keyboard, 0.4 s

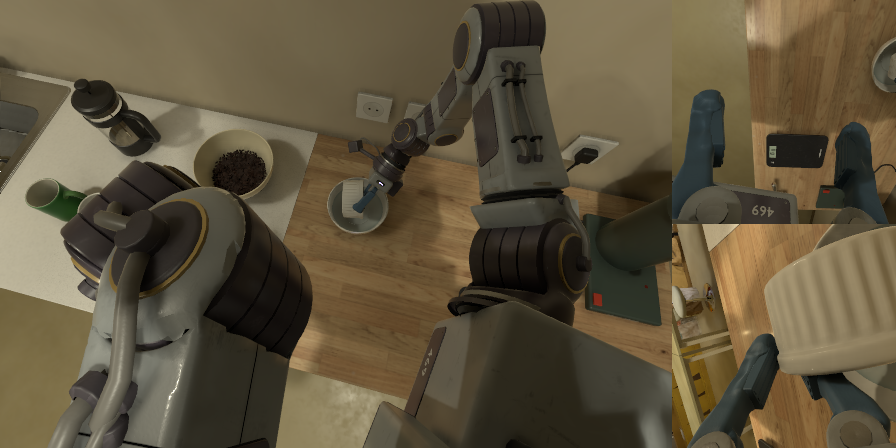R 53 658 301, -54 66 -52, 13 68 72, 4. L -104 350 63, 0 100 0, 44 0 90, 72. Base. Camera 788, 0 93 36, 100 0 0

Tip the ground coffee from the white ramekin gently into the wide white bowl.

R> d8 f2 s1 i1 j9 x4
